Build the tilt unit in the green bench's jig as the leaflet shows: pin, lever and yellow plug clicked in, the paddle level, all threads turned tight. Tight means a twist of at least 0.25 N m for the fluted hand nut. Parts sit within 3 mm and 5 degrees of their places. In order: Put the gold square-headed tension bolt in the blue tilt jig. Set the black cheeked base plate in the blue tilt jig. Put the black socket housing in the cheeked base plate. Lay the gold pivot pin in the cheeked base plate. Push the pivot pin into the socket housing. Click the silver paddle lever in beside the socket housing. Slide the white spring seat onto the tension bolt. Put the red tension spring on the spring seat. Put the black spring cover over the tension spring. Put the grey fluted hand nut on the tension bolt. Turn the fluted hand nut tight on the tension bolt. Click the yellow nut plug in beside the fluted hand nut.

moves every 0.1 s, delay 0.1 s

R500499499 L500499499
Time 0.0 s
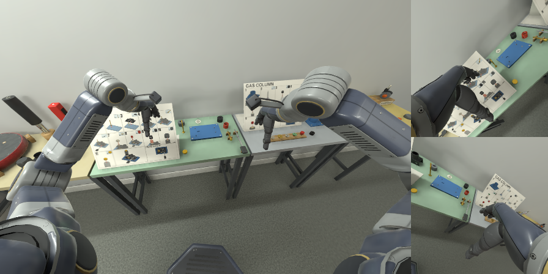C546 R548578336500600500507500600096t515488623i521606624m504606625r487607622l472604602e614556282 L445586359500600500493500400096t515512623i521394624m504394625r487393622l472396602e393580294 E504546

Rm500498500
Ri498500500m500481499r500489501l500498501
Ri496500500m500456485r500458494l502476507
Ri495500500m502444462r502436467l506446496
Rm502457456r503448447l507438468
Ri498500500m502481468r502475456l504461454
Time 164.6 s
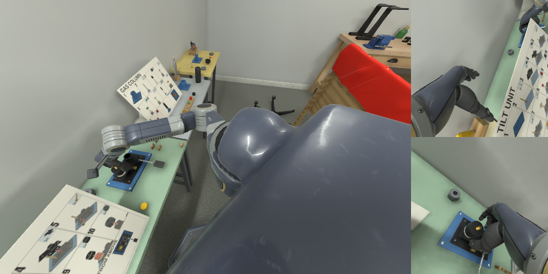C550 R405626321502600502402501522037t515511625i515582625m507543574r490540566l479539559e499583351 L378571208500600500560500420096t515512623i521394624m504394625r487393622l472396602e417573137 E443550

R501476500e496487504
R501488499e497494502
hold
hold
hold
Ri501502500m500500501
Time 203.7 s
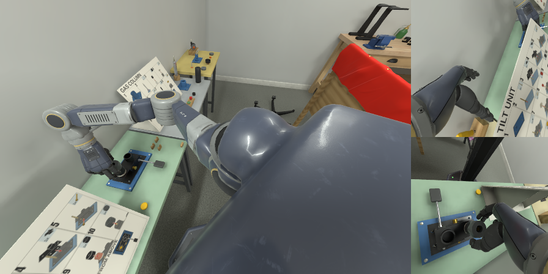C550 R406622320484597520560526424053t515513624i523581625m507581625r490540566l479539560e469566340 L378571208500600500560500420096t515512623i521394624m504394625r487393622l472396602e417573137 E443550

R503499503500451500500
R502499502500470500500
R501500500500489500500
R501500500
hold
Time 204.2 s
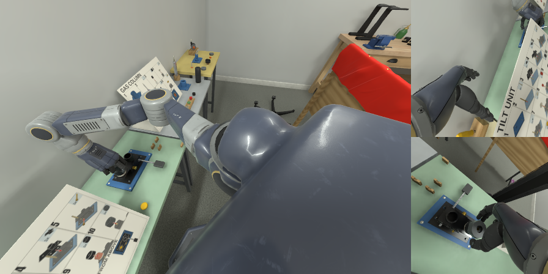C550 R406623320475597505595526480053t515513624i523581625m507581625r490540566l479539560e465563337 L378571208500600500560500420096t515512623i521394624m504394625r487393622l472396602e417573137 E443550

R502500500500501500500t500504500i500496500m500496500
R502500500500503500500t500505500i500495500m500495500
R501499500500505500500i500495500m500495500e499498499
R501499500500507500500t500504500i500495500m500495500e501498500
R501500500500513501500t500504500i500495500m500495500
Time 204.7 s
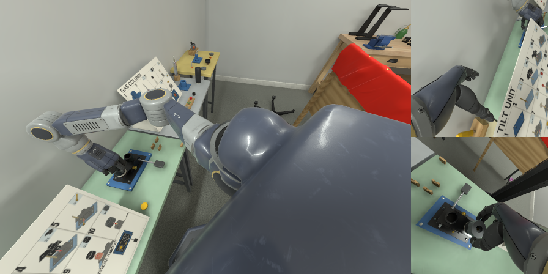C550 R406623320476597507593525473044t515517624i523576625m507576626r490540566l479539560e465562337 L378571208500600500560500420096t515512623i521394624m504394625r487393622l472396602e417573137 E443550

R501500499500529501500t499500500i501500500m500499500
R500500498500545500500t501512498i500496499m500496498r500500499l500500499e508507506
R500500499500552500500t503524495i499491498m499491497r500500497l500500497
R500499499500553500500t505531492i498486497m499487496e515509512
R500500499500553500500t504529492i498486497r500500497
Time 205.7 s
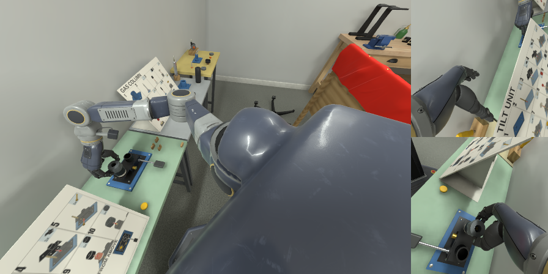C550 R405623319512596524460526412039t514519624i524574626m506573625r490540560l479540555e480569348 L378571208500600500560500420096t515512623i521394624m504394625r487393622l472396602e417573137 E443550

R500500502500553501500t505530491r500501497l500500498
R500500502501552500500
R501500502501551500500e508491505
R501500502501551500500r499501499l500501499
R502500502501552500500e496489500
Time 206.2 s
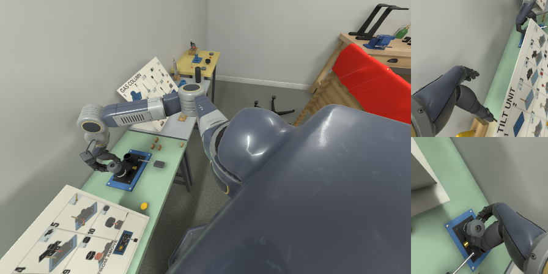C550 R405623320526597503404526487039t515520624i524574625m506573625r491541557l479541552e489567352 L378571208500600500560500420096t515512623i521394624m504394625r487393622l472396602e417573137 E443550

R502500502501552500500
R503500502500553499500r500502499l500501499e485493494
R503500502500553499500
R503500501501553499500
R503500500501551499500e477501487
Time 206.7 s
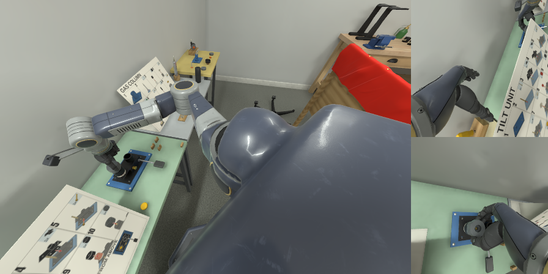C550 R405623320516596479438526574039t515520624i524574625m506573625r490543556l478542551e484563351 L378571208500600500560500420096t515512623i521394624m504394625r487393622l472396602e417573137 E443550

R503500500501532499500
R502500500501511499500
hold
R501500500500500500500
Rt504524494i498487497m500488496
R501500500500498500500t501509499i499495500m500496499
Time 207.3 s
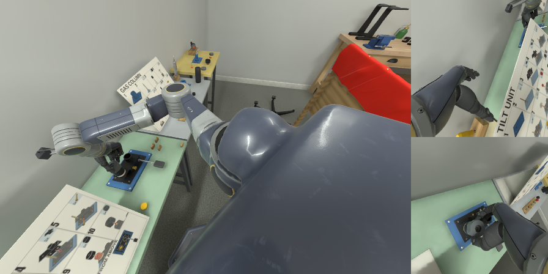C550 R405623320508597475471526592039t515520624i524574625m506573625r490543556l478542551e478563347 L378571208500600500560500420096t515512623i521394624m504394625r487393622l472396602e417573137 E443550

R501501500500496500500t500499500i500501500m500501500
R501501500500493500500t500498500i500502500m500502500
R501501500500488500500t500497500i500503500m500504500
R500500499500473500500t500497500i500504500m500505500
R500499499500457500500t500494500i500506500m500506500r500499502l500500502e517496510
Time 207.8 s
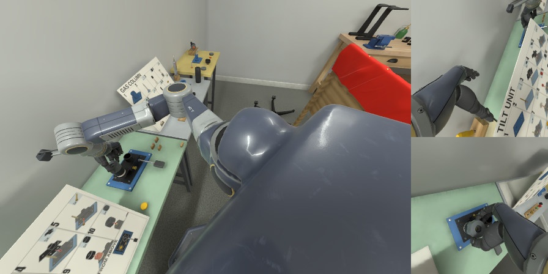C550 R405623320512597477456526586046t515516624i524577626m506576625r490543556l478542551e481564349 L378571208500600500560500420096t515512623i521394624m504394625r487393622l472396602e417573137 E443550

R500499499500449500500t500496500i500504500m500504500r500498506l501498505
R500499498500447500500t500498500i500501500r500499504l501496505
R501499498499447500500r500499503l501498505e514504506
R501499498499447501500t500501500r500498503l500500503
R501499498500448501500r500498504l500500503
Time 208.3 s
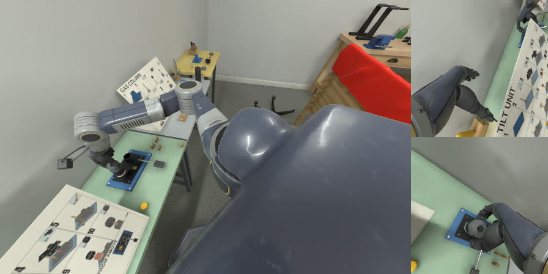C550 R405623320526596494406527521054t515512624i524581626m506581625r490541561l479539556e487564352 L378571208500600500560500420096t515512623i521394624m504394625r487393622l472396602e417573137 E443550

R502499498500449500500e498506498
R502499498500449500500r500500502
R502499498500448501500
R503500498500447500500r500501501e484504491
R504500499500446500500r500501501
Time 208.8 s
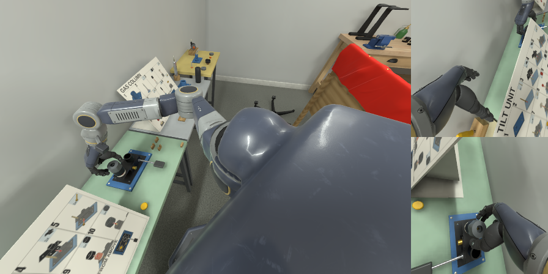C550 R405623319517596520438526426053t515513625i524581626m506581625r490539565l479539559e484568350 L378571208500600500560500420096t515512623i521394624m504394625r487393622l472396602e417573137 E443550

R503499500500446500500
R504500500499447500500e474496485
R504500500500447500500e476492485
R503499501500447501500e476493484
R503499501500447500500
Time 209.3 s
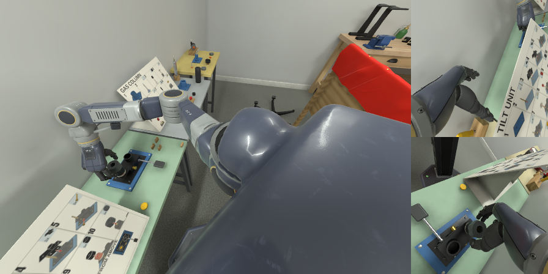C550 R406623319492597524531526409053t515513625i524581626m506581625r490540566l479539559e471566342 L378571208500600500560500420096t515512623i521394624m504394625r487393622l472396602e417573137 E443550

R503500502500447500500e483490486
R503500503500447500500
R503499503500449500500
R502499501500466500500
R501500500500487500500
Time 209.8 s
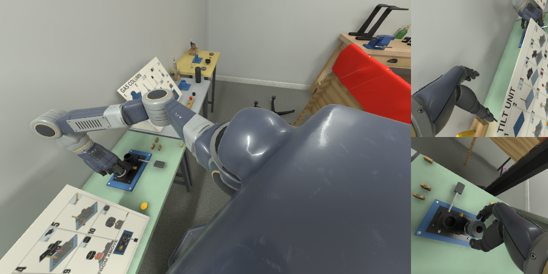C550 R406623320476597508591525468053t515513625i524581626m506581625r490540566l479539559e465563338 L378571208500600500560500420096t515512623i521394624m504394625r487393622l472396602e417574137 E443550

hold
hold
R502500500500502500500t500502500i500497500m500497500
R502499500500504500500t500505500i500495500m500495500e500497500
R501499500500508500500i500495500m500495500
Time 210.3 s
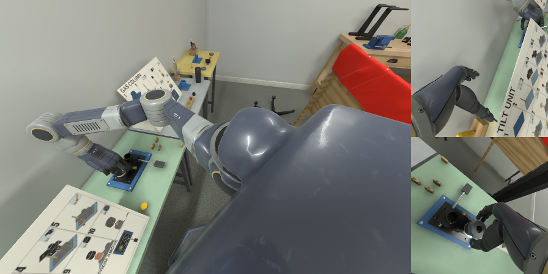C550 R406623320476597506594525476049t515514625i524578626m506579625r490540566l479539559e465562337 L378571208500600500560500420096t515512623i521394624m504394625r487393622l472396602e417574137 E443550

R501499500500513501500t500505500i500494500m500495500
R501500499500529501500t500504500i500494500m500495500
R500500499500545500500t500499500i500498500m500498500e507507506
R500500498500551500500t501511498i499496499m500495498r500500499
R499500499500553500500t503523495i499491498m499491497r500500497l500500498
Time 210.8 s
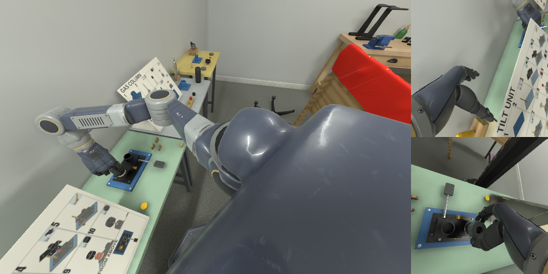C550 R406623320482597518569526432043t514516625i524573626m506575626r490540566l479539559e467564339 L378571208500600500560500420096t515512623i521394624m504394625r487393622l472396602e417574137 E443550

R499500499500553500500t504532491i498487496m499486495l501500497e519506514
R499500500500553500500i498487497r500500497
R499500501500553500500t503530491i498485496m500484495r500500497l501501497
R499500501500553501500t503530492r500500497e523505514
R500500501500553501500r500500497l500500498
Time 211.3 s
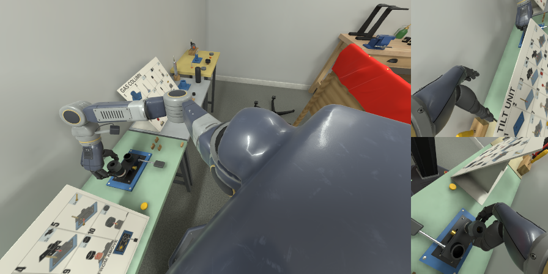C550 R405623320506597525479526406039t515519624i524573625m506574625r490540561l479540555e477568346 L378571208500600500560500420096t515512623i521394624m504394625r487393622l472396602e417573137 E443550

R500500502500553500500i498485497r500500497l500500498e520499511
R500500502500553500500
R500500502500553500500r500501498l500501498e512492507
R501500503500552500500
R501500503500551500500e501489502
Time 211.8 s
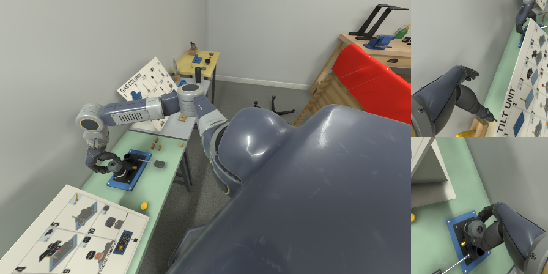C550 R405623320526597506406526477039t515519624i524573625m506574625r491541558l479540552e489566353 L378571208500600500560500420096t515512623i521394624m504394625r487393622l472396602e417573137 E443550

R502500502500552500500r499501499l500501499
R502500502500553500500e491492497
R502500502500553500500
R503500502500553499500r500501499e481497491
R503500501500554499500
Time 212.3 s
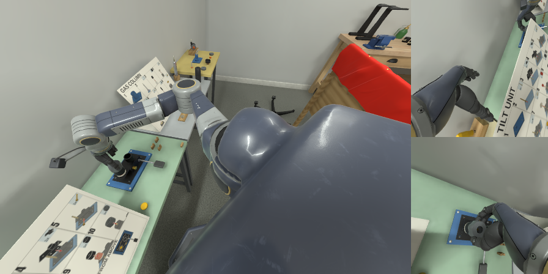C550 R405623320519596482430526567039t515519624i524573625m506574625r490542557l478541551e484562351 L378571208500600500560500420096t515512623i521394624m504394625r487393622l472396602e417574137 E443550

R503500501500551500500e477501487
R503500500500533500500
hold
hold
R502500500500500500500
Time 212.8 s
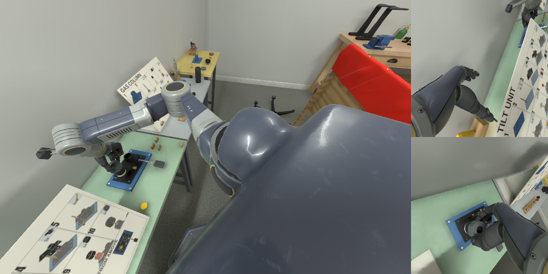C550 R405623320508597475471526592039t515519624i524573625m506574625r490542556l478541551e478562347 L378571208500600500560500420096t515512623i521394624m504394625r487393622l472396602e417573137 E443550

hold
hold
R501500500500498500500t503524494i499488497m499487496
R501501500500496500500t501509498i499495499m500495499
R501501500500493500500t500499500i500501500m500501500
R501500500500487500500t499498500i500502500m500502500
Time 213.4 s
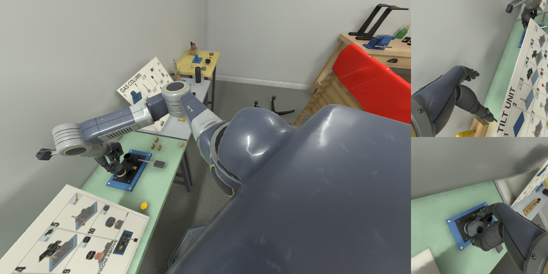C550 R405623320509597476465526590041t516518624i524573625m506575625r490542556l478541551e478562348 L378571208500600500560500420096t515512623i521394624m504394625r487393622l472396602e417573137 E443550

R500500499499471500500t499498500i500503500m500504500e513497508
R500500499499455500500t499497500i500504500m500504500
R500499499500448500500t499494500i500506500m500506500r500498503l500499503e519499510
R500498498500447501500m500503500r500498506
R500498498500448501500t500498500r500500505l501497504
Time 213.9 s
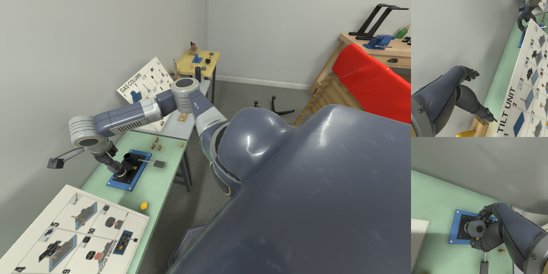C550 R405623320525596490411527538054t515512624i524580625m506581625r490540559l478541553e486562352 L378571208500600500560500420096t515512623i521394624m504394625r487393622l472396602e417573137 E443550

R500499498500449501500r500500503l501499504e509508503
R501499498499450501500t500502500r500500502l500500503
R502499498499450500500t500501500r500500502l500500503e498508498
R502500498500448500500r500500502
R502499498500447501500r500500502
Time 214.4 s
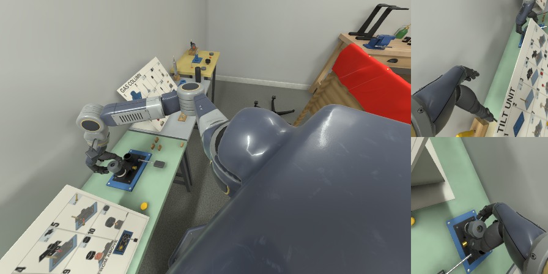C550 R405623320524596512414527456054t515512624i524581625m506581625r490541563l478539558e488566352 L378571208500600500560500420096t515512623i521394624m504394625r487393622l472396602e417573137 E443550

R503499499500447501500r500500502l500500501e483504491
R504500499500447500500r500500502
R503500500500447500500
R503500500500447500500e475495485
R504499500500447500500
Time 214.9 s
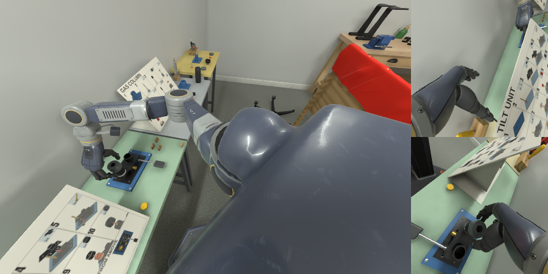C550 R405623319503597526492526404054t515512624i524581625m506581625r490541566l478539559e479568347 L378571208500600500560500420096t515512623i521394624m504394625r487393622l472396602e417573137 E443550

R504499501500447501500
R503500501500447501500e479491485
R503500502500447500500
R503499502500447500500
R502499502500449500500e488490490
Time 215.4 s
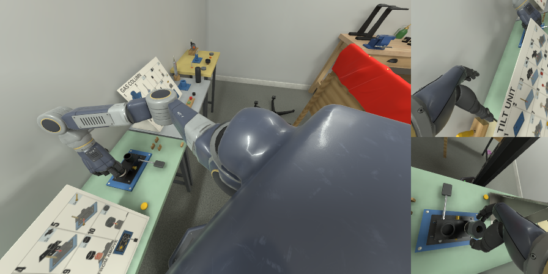C550 R406623320478597513583526451054t515512624i524581625m506581625r490541566l478539559e466564338 L378571208500600500560500420096t515512623i521394624m504394625r487393622l472396602e417573137 E443550

R501499501500465500500
R502500501
R502500501500498500500
hold
Rt500503500i500497500m500498500
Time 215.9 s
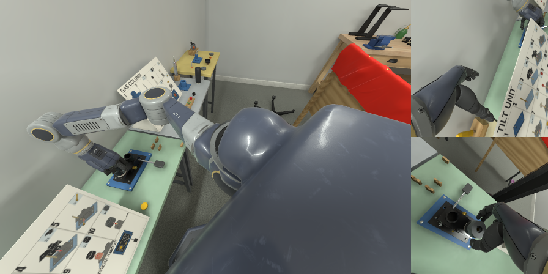C550 R406623320475597505594525479054t515512624i524581625m506581625r490541566l478539559e465561337 L378571208500600500560500420096t515512623i521394624m504394625r487393622l472396602e417573137 E443550

R501499500500502500500t500505500i500495500m500495500
R501499500500504500500t500505500
R501500500500507500500t500504500i500495500m500495500
R502500500500510500500t500504500i500495500m500495500
R502500499500515500500t500499500i499500500m500495500
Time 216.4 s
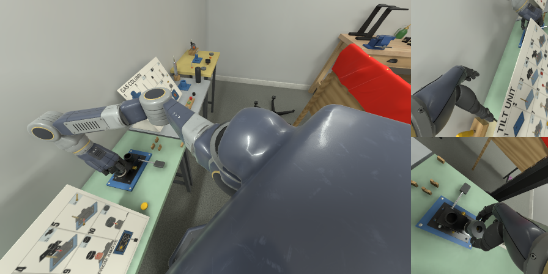C550 R406623320476597507592525471044t515517624i524576625m506576625r490541566l478539559e465562337 L378571208500600500560500420096t515512623i521394624m504394625r487393622l472396602e417573137 E443550

R501500499500521501500t501503500i499498500m500499500
R500500499500524501500t502519497i499492499m500493498r500500498l501500499
R501500499500524500500t503534491i499484497m500487496r500500497l501500497e505501504
R501500500500524500500t504538487i498481495m499483494
R501500500500523500500i498481495r500500497
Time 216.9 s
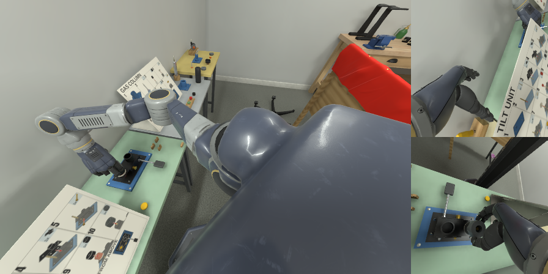C550 R406623320482597518570526433039t513520624i524574626m506574625r490540563l479539557e468564340 L378571208500600500560500420096t515512623i521394624m504394625r487393622l472396602e417573137 E443550

R501500500500523500500t506538487i497478494m499480493r500500497l501501498
R501500500500524500500l501501498
R500500500500524500500r500500497l500501498
R500500500500524500500e508501506
R500500500500524501500i498479494r500501497l500500498
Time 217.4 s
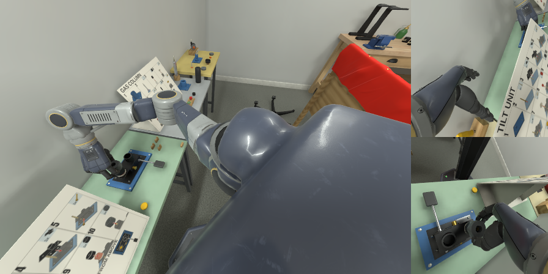C550 R406623320491597524538526411039t513520624i523574625m506573625r490540560l479540554e471566342 L378571208500600500560500420096t515512623i521394624m504394625r487393622l472396602e417573137 E443550

R500500500500524501500
R501500500500524500500t507538486r500501498l500501498
R501500501500524500500
R500500501500524500500r499501498e511499507
R500500500500524500500
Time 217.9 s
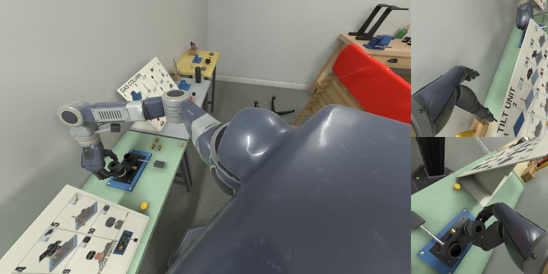C550 R405623320504597525489526404039t514520624i524574625m506574625r490542557l478541552e478568346 L378571208500600500560500420096t515512623i521394624m504394625r487393622l472396602e417573137 E443550

R501500500500523501500
R501500501500523501500
R500500501500524500500
R500500501500524500500e509498505
R501500501501524500500
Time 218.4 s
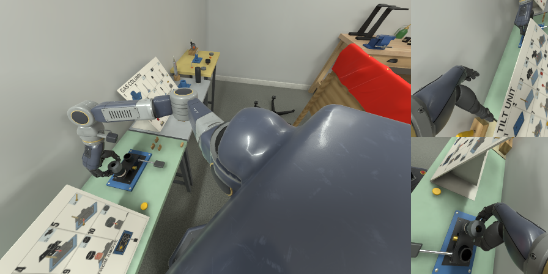C550 R405623320514597521448525418039t514520624i524574625m506573625r490542556l478541552e483568350 L378571208500600500560500420096t515512623i521394624m504394625r487393622l472396602e417574137 E443550

R501500501501524500500
R501500501500524500500
R501500501500524500500
R501500501500524500500e504495503
R501500501500524500500
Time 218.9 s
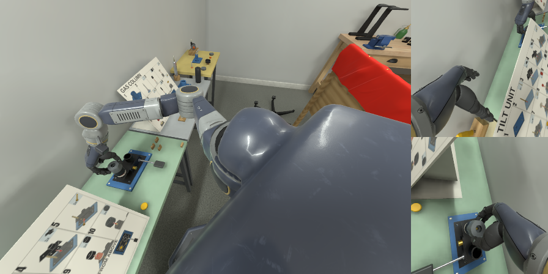C550 R405623320522597513417526450039t514520624i524574625m506573625r490542556l478541552e488567352 L378571208500600500560500420096t515512623i521394624m504394625r487393622l472396602e417574137 E443550

R501500501500524500500
R501500501500524500500e500493501
R501500501500524499500
R502500501500524499500
R502500501501524500500
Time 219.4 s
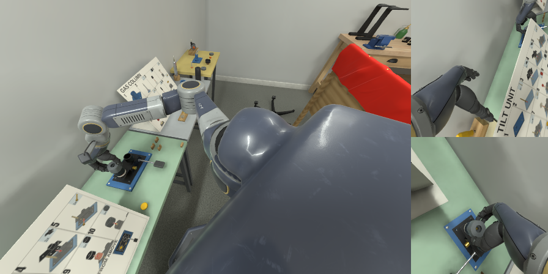C550 R405623320526597502404526492039t514520624i524574625m506574625r490542556l478541552e489564353 L378571208500600500560500420096t515512623i521394624m504394625r487393622l472396602e417573137 E443550

R502500501501524500500e496494499
R502500501500524500500
R502500501500524499500
R502500501500524499500e492495497
R502500501500524500500
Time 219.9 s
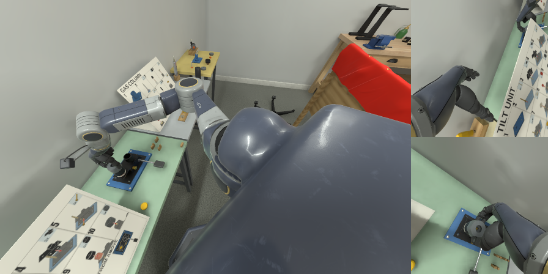C550 R405623320524597492409526532039t514520624i524574625m506574625r490542556l478541552e488562353 L378571208500600500560500420096t515512623i521394624m504394625r487393622l472396602e417573137 E443550

R502500501500524500500
R502500500500524499500
R502500501500524499500e488498494
R502500501500524500500
R502500500499524500500
